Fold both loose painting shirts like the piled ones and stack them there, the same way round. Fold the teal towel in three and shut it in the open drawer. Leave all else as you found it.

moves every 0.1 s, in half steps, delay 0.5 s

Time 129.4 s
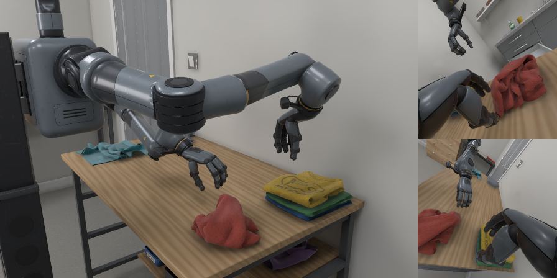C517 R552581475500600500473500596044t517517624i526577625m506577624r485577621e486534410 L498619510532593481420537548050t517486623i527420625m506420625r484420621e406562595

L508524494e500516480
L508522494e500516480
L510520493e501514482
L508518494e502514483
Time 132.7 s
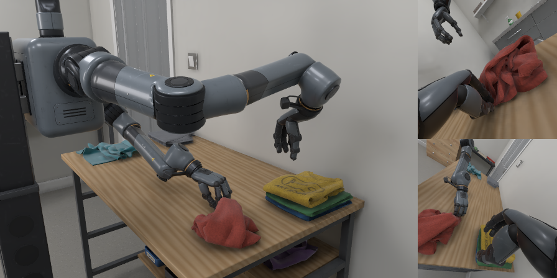C517 R552581475500600500473500596044t517517624i526577625m506577624r485577621e485534410 L506637506532593481420537548000t517464624i524451624m506450625r487447621e407573581

Lt505466483i498519491m500511493
Lt507458474i498526486m500514491
Lt508461476m500512493
hold
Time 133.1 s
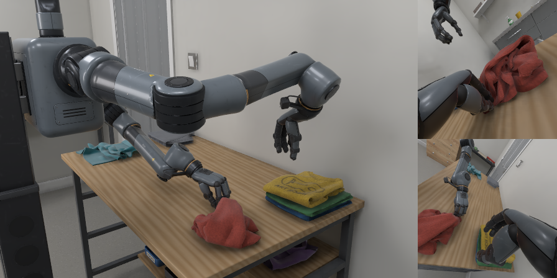C517 R552581475500600500473500596044t517517624i526577625m506577624r485577621e485534410 L506637506532593481420537548000t516461625i524450625m506451626r487452621e407573580

L499492501
L496482504
L494476506
L493470507
L493468507
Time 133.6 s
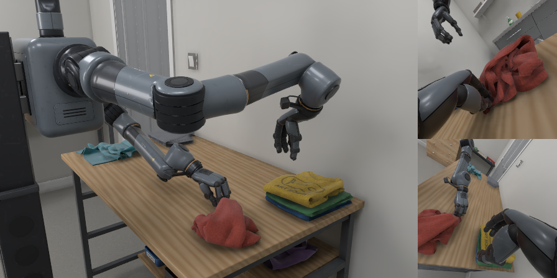C517 R552581475500600500473500596044t517517624i526577625m506577624r485577621e486534410 L506637506532593481420537548000t516454622i524449625m506453624r487453621e407573580

L495468509e508472527
L495468509e508472524
L493470507t501504501i500501499m500496500r500496500e506474522
L493474507i500500499
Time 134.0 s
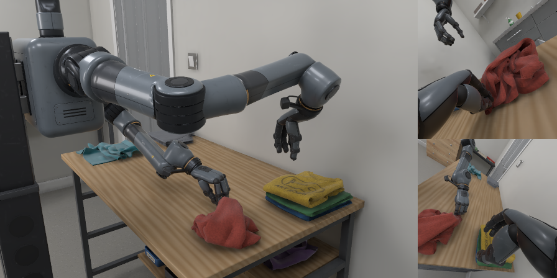C517 R552581475500600500473500596044t517517624i526577625m506577624r485577621e486534410 L505634506532593481420537548000t516454623i524449625m506453624r487453621e407571583

L496478504i500501499
L497488503t502483493i499512495m500503498
Lt503478490i499515494m500505497
Lt502485494i499511496m500503498
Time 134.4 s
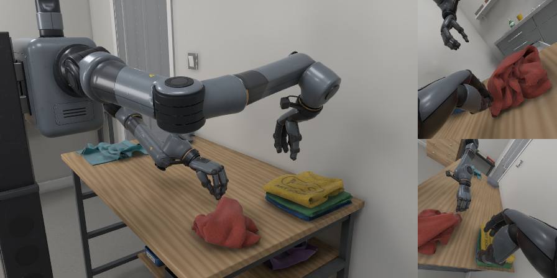C517 R552581475500600500473500596044t517517624i526577625m506577624r485577621e486534410 L504626508532593481420537548000t516454623i524449625m506453624r487453621e408566588

Lt501494498i499506498m500501500
Lt500501500i500503499m500499501
Lt500501500i500502500m500499501
Lt500501499i500502499m500499500
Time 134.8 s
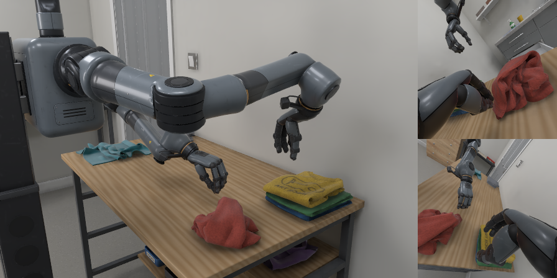C517 R552581475500600500473500596044t517517624i526577625m506577624r485577621e486534410 L503622509532593481420537548000t517456623i524447625m506450624r487449621e409563592

Li500502499
L501500499t499502500i500499500m500496501r500498500
L501500499503500503500t499512501i501489501m500488501r499488501
L503500497503498506500t500523501i502476502m500478502r498483501
L503502494504498507500t500524500i502478500m500478500r498481500
L503504494504498507500m500485499r499488499
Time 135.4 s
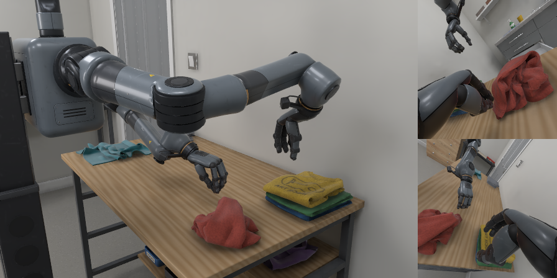C517 R552581475500600500473500596044t517517624i526577625m506577624r485577621e485534410 L503622509532593481420537548000t517458623i524447625m506450624r487449621e409562592

L504504496504498507500t500507500i500495498r499491499
L506504494506498508500i500499499
L504506493507498510500
L504506493506498511500
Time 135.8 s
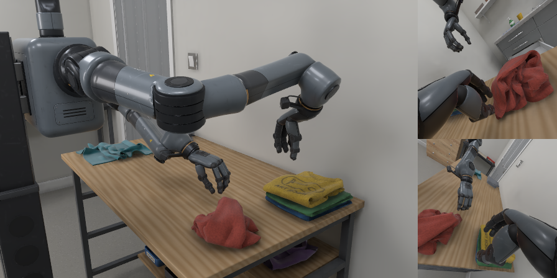C517 R552581475500600500473500596044t517517624i526577625m506577624r485577621e485534410 L503622509529594482419534548026t516474624i526430627m506433626r486435622e411561591

L506508494506498511500t501499500i500501500
L506510494506498511500
L504512496506496511500
L506512494506498508500
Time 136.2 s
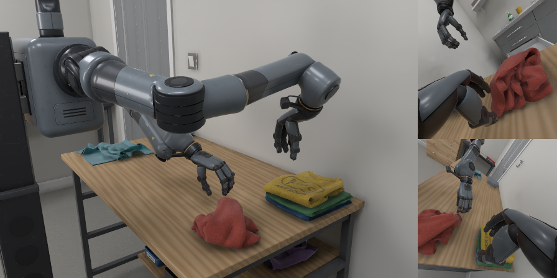C517 R552581475500600500473500596044t517517624i526577625m506577624r485577621e485534410 L504623508524596487417528548046t516485624i526422625m506422625r485424621e416556590

L506514494504500507500
L506518494503500506500
L507522496503500506500
L507522496504500504500e515494478
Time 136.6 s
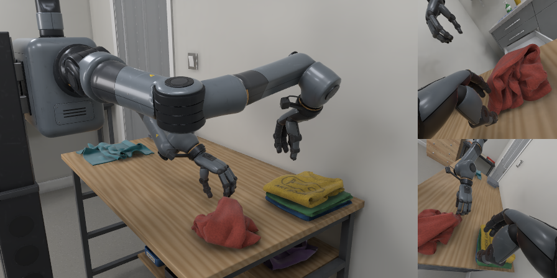C517 R552581475500600500473500596044t517517624i526577625m506577624r485577621e485534410 L505626507516598491414518547045t517484624i526423625m506422625r485423621e422551587

L504520496504500504500
L503520497
L501518499
L499516501
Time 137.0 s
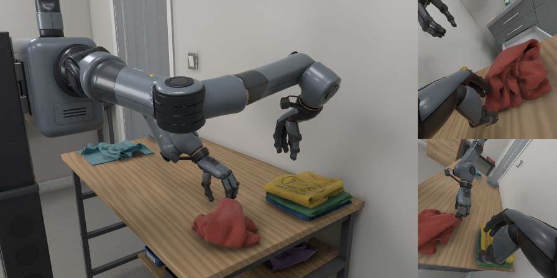C517 R552581475500600500473500596044t517517624i526577625m506577624r485577621e485534410 L507629506511599494413512547045t517484624i526423625m506422625r485423621e426548583

L499516501
L500514500
L500514500i500500499
L499514501
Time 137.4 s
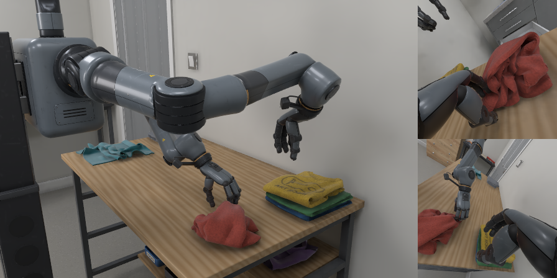C517 R552581475500600500473500596044t517517624i526577625m506577624r485577621e486534410 L508633505508600496412509547045t517484624i526423625m506422625r485423621e428548579

hold
R501502501
Li500500501
hold
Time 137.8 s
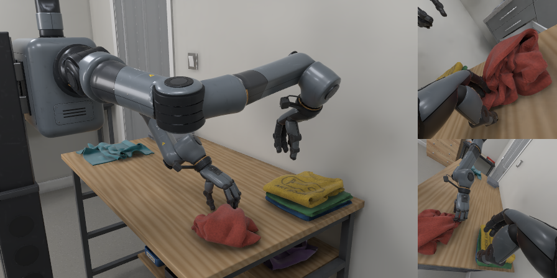C517 R552581475500600500473500596044t517517624i526577625m506577624r485577621e486534410 L508636505509600496412510547044t517484624i526423625m506422625r485423621e428551578

Lt500495500i500504501m500505500r500505500
hold
Li500505500m500505500r500505500
L499512501t500496500i500505500m500505500r500505500
Lt500496500m500505500r500505500
Lt500496500i500501500m500505500r500505500
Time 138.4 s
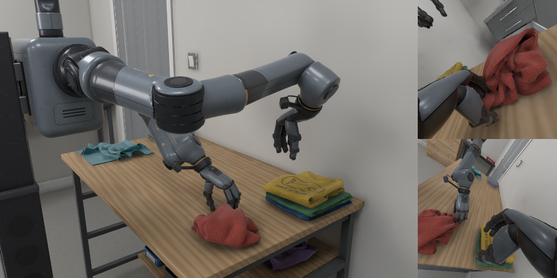C517 R552581475500600500473500596044t517517624i526577625m506577624r485577621e486534410 L508636505509599495412510547045t517484624i526423624m506422625r485423621e427551578

Lt500496500i500499500m500505500r500505500
Lt500496500m500505500r500505500
R501500501 L497512503t500496500m500506500r500505500
Lt500496500m500506500r500505500
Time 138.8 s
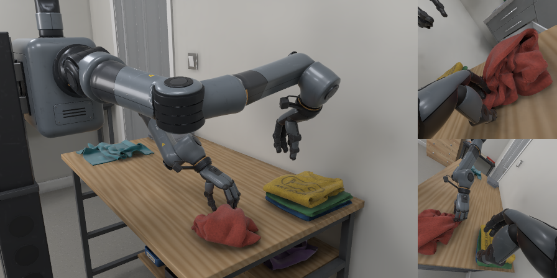C517 R552581475500600500473500596044t517517624i526577625m506577624r485577621e485534410 L508636505509599495412511547035t517479624i526425625m506429625r485429621e427552577

Lt500496500m500506499r500505500
Lt500496500m500507499r500505500
Lt500496500m500506499r500505500
Lt500496500m500506500r500505500
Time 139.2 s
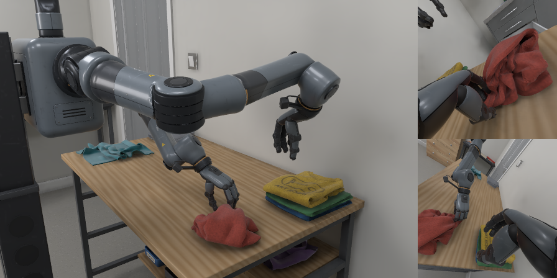C517 R552581475500600500473500596044t517517624i526577625m506577624r485577621e485534410 L508636505510599495412511547029t517474624i526424625m506433625r486435621e427552577

Lt500496500m500506500r500505500
Lt500496500m500501499r500506500
Lt500495500r501506500
Lt500495500
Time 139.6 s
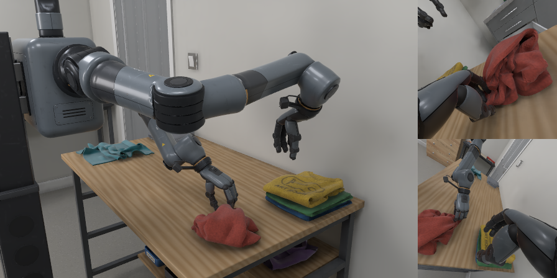C517 R552581475500600500473500596044t517517624i526577625m506577624r485577621e486534410 L508636505510599495412511547021t517469624i526424624m506440625r486442621e427552578

Lt500495500
L497512503502498504500t500495500
Lt500495500
L499512501t500495500m500501500r500495500
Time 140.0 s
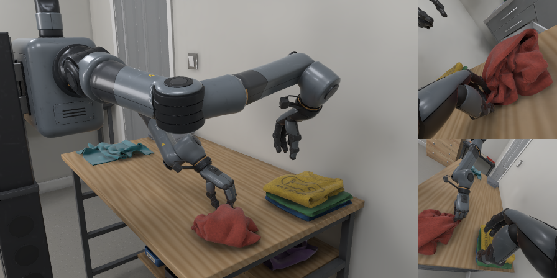C517 R552581475500600500473500596044t517517624i526577625m506577624r485577621e486534410 L508636505510599495412511547014t517464624i526425624m506443626r487448621e427552577

Lt502484493i499509499m500506498r499486500
Lt504469484i499518497m500511496r499488500
Lt506462475i498524493m500515493
Lt505466478i498521494
